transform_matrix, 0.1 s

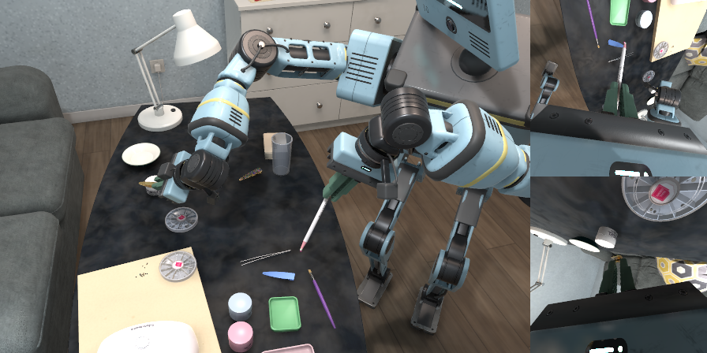R 597 -579 83, -7 -81 -58, 87 24 -44, 8. L 586 -140 244, 5 -45 -89, 41 -80 43, 6. Camera 1162 55 776, -66 -39 -64, -51 86 0
right matrix: -0.493 0.867 -0.068 0.597 0.532 0.239 -0.812 -0.579 -0.688 -0.437 -0.579 0.083; gripper: 0.008
left matrix: 0.911 0.409 0.045 0.586 0.384 -0.805 -0.452 -0.140 -0.149 0.429 -0.891 0.244; gripper: 0.006

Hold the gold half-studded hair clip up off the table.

right matrix: -0.779 0.627 0.003 0.591 0.365 0.456 -0.812 -0.558 -0.511 -0.631 -0.584 0.090; gripper: 0.005
left matrix: 0.911 0.409 0.046 0.585 0.384 -0.805 -0.452 -0.140 -0.148 0.430 -0.891 0.244; gripper: 0.000
